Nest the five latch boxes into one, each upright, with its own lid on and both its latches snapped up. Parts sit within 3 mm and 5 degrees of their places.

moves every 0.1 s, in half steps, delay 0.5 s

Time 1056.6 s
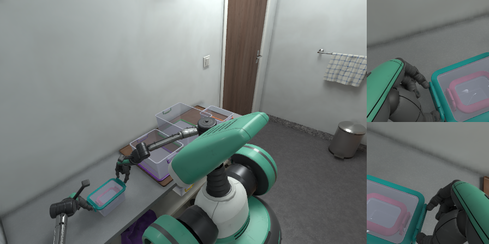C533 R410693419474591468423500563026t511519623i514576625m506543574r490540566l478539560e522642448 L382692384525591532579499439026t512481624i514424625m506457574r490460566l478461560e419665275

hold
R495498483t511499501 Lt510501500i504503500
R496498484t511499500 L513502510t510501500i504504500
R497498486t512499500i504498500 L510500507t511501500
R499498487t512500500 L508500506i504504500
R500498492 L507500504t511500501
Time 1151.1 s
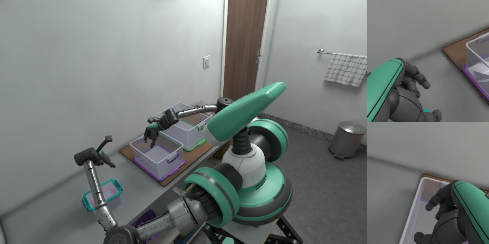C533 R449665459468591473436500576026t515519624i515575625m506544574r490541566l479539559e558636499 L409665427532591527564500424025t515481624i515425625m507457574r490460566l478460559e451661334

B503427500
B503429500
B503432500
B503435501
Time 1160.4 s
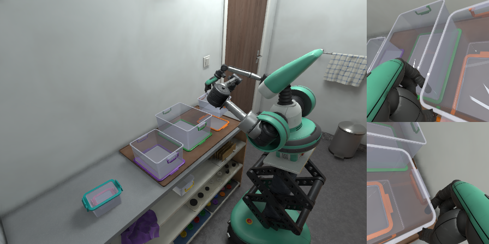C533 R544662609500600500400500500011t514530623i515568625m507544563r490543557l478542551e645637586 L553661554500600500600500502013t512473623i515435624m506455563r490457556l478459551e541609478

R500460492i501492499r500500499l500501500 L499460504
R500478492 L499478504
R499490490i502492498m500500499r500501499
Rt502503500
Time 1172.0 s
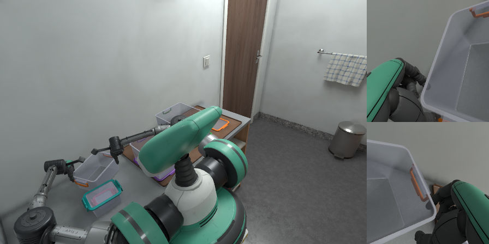C533 R393694458494600506458492591025t515521624i515577626m506543574r490540566l479538558e491639453 L343693429494600506540508409024t513481625i515428625m507456569r490459562l478461555e385639326

R501460499 L500460500
R500470497 L500470500m500500501
R500484500 L500484500l500500501
hold
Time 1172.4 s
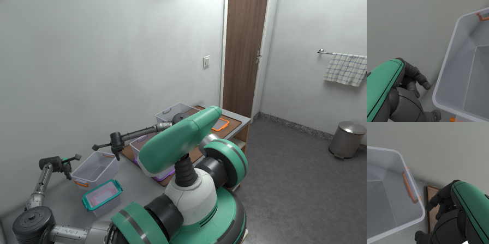C533 R395687459494600506458492591023t515521624i515574626m506543574r490540566l479539559e493634453 L341685428494600506540508409024t514480625i515427625m507456573r490459564l478461558e386636325

hold
hold
B492500500
B476500501
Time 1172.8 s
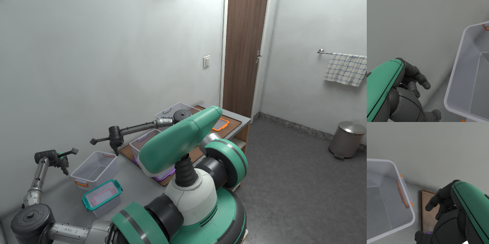C533 R395679459494600506458492591023t515520624i515574626m506543574r490540566l479539560e493632453 L341678428494600506540508409024t514480625i515427625m506456574r491460566l479461559e386634326

B461500501
Lt501500500 B452501502
B453501502
B463500501
B480500500
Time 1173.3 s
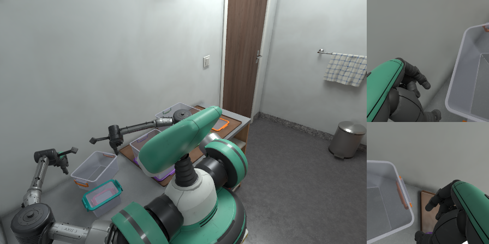C533 R395680459494600505458493591023t515520624i515574626m506543574r490540566l479539560e495632450 L342679428495600506540507409024t514480625i515427625m506456574r491460566l479461560e389634323

hold
hold
hold
hold
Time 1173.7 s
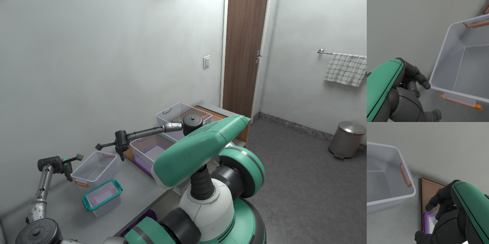C533 R410678442493600506458492590023t515520624i515574626m506543574r490540566l479539560e508632437 L357676411494600507541509409024t515480625i515427625m506456574r491460566l479461560e402634309

hold
hold
hold
hold
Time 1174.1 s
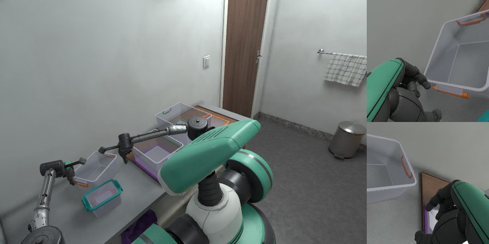C533 R411680442494600505458493590023t515520624i515574626m506543574r490540566l479539560e509632436 L357679411494600506541508409024t515480625i515426625m506456574r491460566l479461560e403634308

hold
hold
hold
Le497520500
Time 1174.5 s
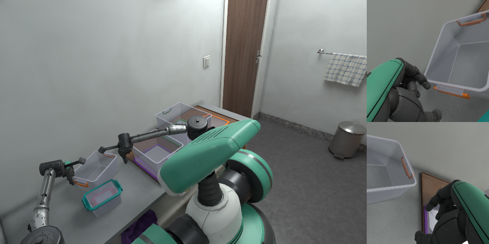C533 R411679441494600506458492590023t515520624i515574626m506543574r490540566l479539560e509632436 L358677410494600506541508409024t515480625i515426625m506456574r491460566l479461560e403634308

Le494540503
L500502500e497546500
Le499544504
L503500500e500544506
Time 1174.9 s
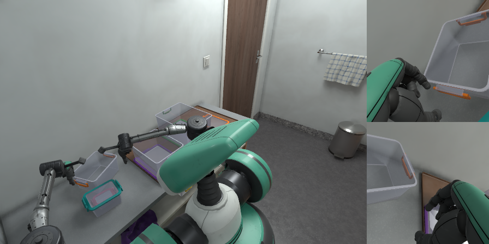C533 R411679441494600506458492590023t515520624i515574626m506543574r490540566l479539560e509632436 L358678410494600506541508409024t515480625i515426625m506456574r491460566l479461560e403634308

Le501546510
Le503544511
Le505544514
Le507546518
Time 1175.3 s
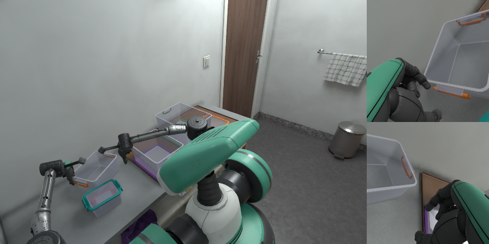C533 R411679441494600506458492590023t515520624i515574626m506543574r490540566l479539560e509631436 L358678411494600506541508409024t515480625i515426625m506456574r491460566l479461560e402643308

Le510544521
Le512544524
Le515542527
Le517540528
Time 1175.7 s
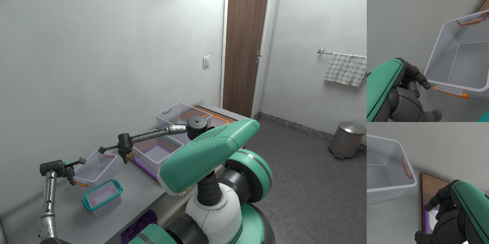C533 R411679441494600506458492590023t515520624i515574626m506543574r490540566l479539560e509632436 L358678410494600506541508409024t515480625i515426625m506456574r491460566l479461560e403652310

L501500501e518538533
Le521536536
Le524534538
L501498501499502501500e526530541
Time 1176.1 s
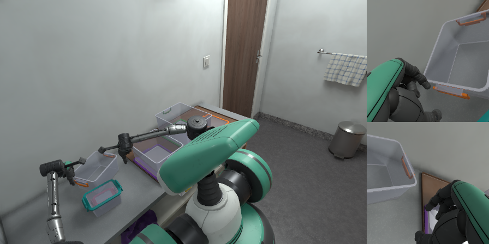C533 R411679441494600506458492590023t515520624i515574626m506543574r490540566l479539560e509632436 L358678410494600506541508409024t515480625i515426625m506456574r491460566l479461560e406662315

Rt500498501i500501500 Lt500502500i500498500e528526543
R500500497t500492501i500507500 L494500506t500507500i500492500
R500500494499498501500t500487500i500512500 L484502515500498500500t500513500i500487500
R499502487499496501500t501483500i500517500 L466500531t500517500i500483500
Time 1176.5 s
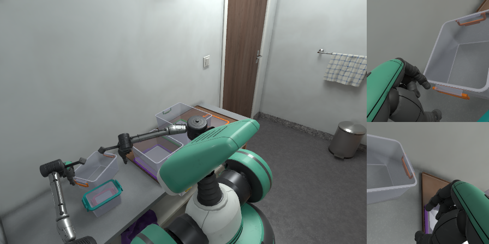C533 R411679441494600506458492590023t515520624i515574626m506543574r490540566l479539560e509632436 L358678410494600507541508409024t515480625i515426625m506456574r491460566l479461560e410670322

R499504484499496501500t500482500i500517500 L451502545500498497500t500517500i500483500
R499504484497496500500 L454500542500496497500
R500504486497496500500 L467500529
R500502486499496501500 L474500519501496501500t500502500
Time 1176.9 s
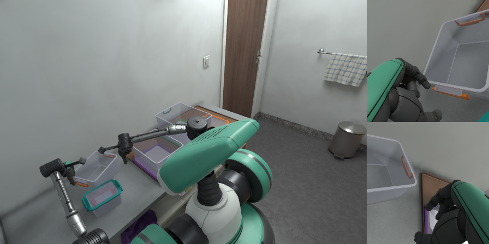C533 R411679441494600505458492590029t515516625i515578626m506543574r490540566l479539560e509632436 L357678411494600506541508409030t515484625i515422625m506456574r491460566l479461560e414671329

R500500486499496501500 L474500519503496500500
R497502486499496501500 L479502515501496499500
R497506477496494501500 L489504503500490494500
R496508467494492503500 L496508487502486490500
